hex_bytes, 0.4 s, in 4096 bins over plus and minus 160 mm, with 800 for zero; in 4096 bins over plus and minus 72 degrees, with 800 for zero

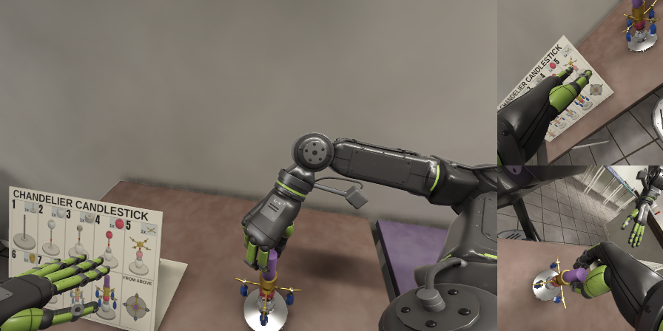R 40 413 271, -1 100 0, -74 -1 -68, 23, tips 15 26 125, 24 63 126, 6 63 126, -10 41 65, -22 39 59. L -302 417 150, 0 100 1, -32 1 -95, 47, tips 69 -88 87, 34 -144 96, 6 -155 100, -23 -148 93, -49 -123 83. Base. Camera 624, 0 58 82, 100 0 0

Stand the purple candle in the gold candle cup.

806806802800800800F538168FF7A57E97787D77F37807D48017FF7CA80A8017DA800800800800800800824800800800800800800800800800800800800800800800800800800
